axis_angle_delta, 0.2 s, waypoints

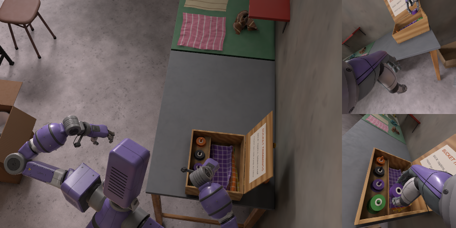R 480 -193 947, 0 0 -100, 100 3 0, 41, tips 14 19 124, 24 74 126, 6 74 125, -10 42 56. L 317 302 950, 0 0 -100, -79 61 0, 49, tips 15 -14 124, 24 -79 126, 6 -79 125, -10 -40 66. Base. Camera -103 -427 2583, 39 29 -87, 59 -81 -1

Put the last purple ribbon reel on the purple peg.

right position: 1.5 2.7 0.0; rotation: 0.05 -0.13 -0.99 3.5; gripper: 2.6; thumb: 0.1 1.5 -0.3; index: -0.1 -0.8 -0.1; middle: 0.0 -0.8 -0.2; ring: 0.0 0.0 0.0
left position: 0.0 0.0 0.0; rotation: -0.88 -0.47 -0.06 0.1; gripper: 5.0; thumb: 0.0 0.0 0.0; index: 0.0 0.0 0.0; middle: 0.0 0.0 0.0; ring: 0.0 0.0 0.0
base: 0.0 0.0 0.0
